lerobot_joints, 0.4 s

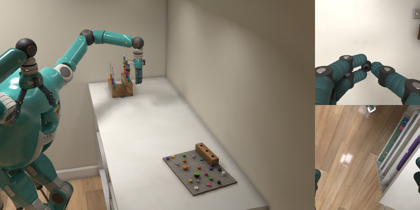R joints 169 100 -91 121 140 -115 4, 279 -283 1166, -1 0 -100, 47 88 0, 126, tips 0 -75 146, 12 74 147, -12 74 147. L joints 67 120 -50 92 -65 85 114, 391 575 963, -1 0 -100, -45 89 1, 4, tips 0 12 146, 12 -9 147, -12 -8 147. Torso joints 394. Base. Camera 1072 -1348 1772, -25 87 -43, 96 28 0
{"right_j1.pos": 169.1, "right_j2.pos": 99.9, "right_j3.pos": -90.6, "right_j4.pos": 121.4, "right_j5.pos": 139.8, "right_j6.pos": -115.5, "right_j7.pos": 3.9, "right_grip.pos": 100, "right_thumb_x.pos": 0.0, "right_thumb_y.pos": -74.9, "right_thumb_z.pos": 145.6, "right_index_x.pos": 11.5, "right_index_y.pos": 73.6, "right_index_z.pos": 146.7, "right_middle_x.pos": -11.5, "right_middle_y.pos": 73.6, "right_middle_z.pos": 146.7, "left_j1.pos": 66.6, "left_j2.pos": 120.0, "left_j3.pos": -49.6, "left_j4.pos": 91.7, "left_j5.pos": -65.1, "left_j6.pos": 84.6, "left_j7.pos": 113.8, "left_grip.pos": 3, "left_thumb_x.pos": 0.0, "left_thumb_y.pos": 12.4, "left_thumb_z.pos": 145.9, "left_index_x.pos": 11.5, "left_index_y.pos": -9.2, "left_index_z.pos": 146.9, "left_middle_x.pos": -11.5, "left_middle_y.pos": -7.8, "left_middle_z.pos": 146.6, "t1.pos": 394.3, "forward.pos": 0.0, "left.pos": 0.0, "turn_left.pos": 0.0}

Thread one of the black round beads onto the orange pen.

{"right_j1.pos": 169.1, "right_j2.pos": 99.9, "right_j3.pos": -90.6, "right_j4.pos": 121.3, "right_j5.pos": 139.8, "right_j6.pos": -115.5, "right_j7.pos": 3.8, "right_grip.pos": 100, "right_thumb_x.pos": 0.0, "right_thumb_y.pos": -74.9, "right_thumb_z.pos": 145.6, "right_index_x.pos": 11.5, "right_index_y.pos": 73.6, "right_index_z.pos": 146.8, "right_middle_x.pos": -11.5, "right_middle_y.pos": 73.6, "right_middle_z.pos": 146.8, "left_j1.pos": 67.1, "left_j2.pos": 132.4, "left_j3.pos": -58.6, "left_j4.pos": 93.4, "left_j5.pos": -57.5, "left_j6.pos": 81.4, "left_j7.pos": 98.5, "left_grip.pos": 0, "left_thumb_x.pos": 0.0, "left_thumb_y.pos": 5.6, "left_thumb_z.pos": 143.1, "left_index_x.pos": 11.5, "left_index_y.pos": -3.6, "left_index_z.pos": 144.9, "left_middle_x.pos": -11.5, "left_middle_y.pos": -3.1, "left_middle_z.pos": 144.7, "t1.pos": 394.3, "forward.pos": 0.0, "left.pos": 0.0, "turn_left.pos": 0.0}
